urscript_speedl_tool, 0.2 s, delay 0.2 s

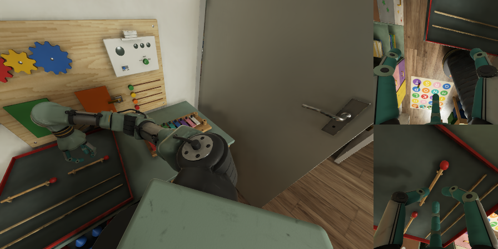R -468 497 341, 1 100 0, 54 0 -84, 30, tips 0 -23 147, 20 11 147, -20 11 146. L -562 300 -51, 0 100 0, 27 0 96, 142, tips 0 82 147, 71 -41 147, -71 -41 147. Base. Head -75 41. Camera 591, 0 66 75, 100 -1 0

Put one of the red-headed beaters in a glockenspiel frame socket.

speedl(in_tool([0.002, 0.001, 0.034, 0.00, 0.00, 0.00]), a=5) # right
rq_move(200) # right
set_thumb([0.000, 0.000, 0.000]) # right
set_index([0.000, 0.000, 0.000]) # right
set_middle([0.000, 0.000, 0.000]) # right
speedl(in_tool([0.000, 0.000, 0.000, 0.00, 0.00, 0.00]), a=5) # left
rq_move(0) # left
set_thumb([0.000, 0.000, 0.000]) # left
set_index([0.000, 0.000, 0.000]) # left
set_middle([0.000, 0.000, 0.000]) # left
set_base([0.000, 0.000, 0.00])
set_head([0.00, 0.00])
